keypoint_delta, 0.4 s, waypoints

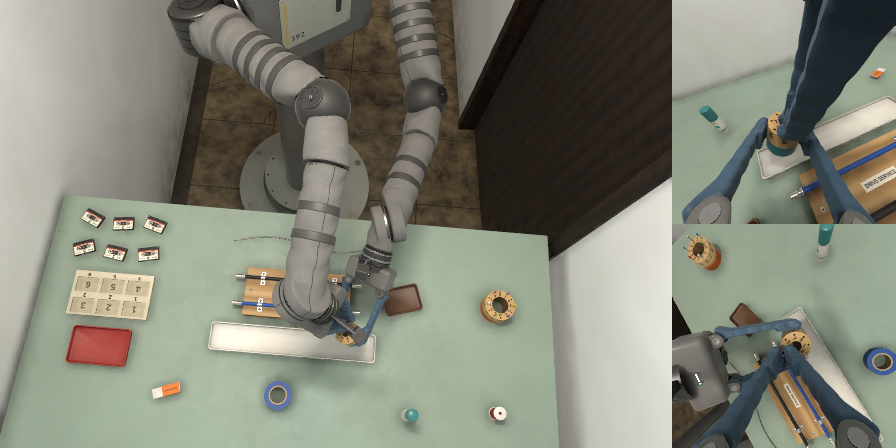R 55 1147 198, 34 94 0, -45 16 -88, 3. L 66 1186 181, -31 48 -82, -83 29 48, 48. Camera 1299, 3 94 34, 100 -3 0

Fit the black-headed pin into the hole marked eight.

R498495500498502497502500505 L500500500508497496493503505
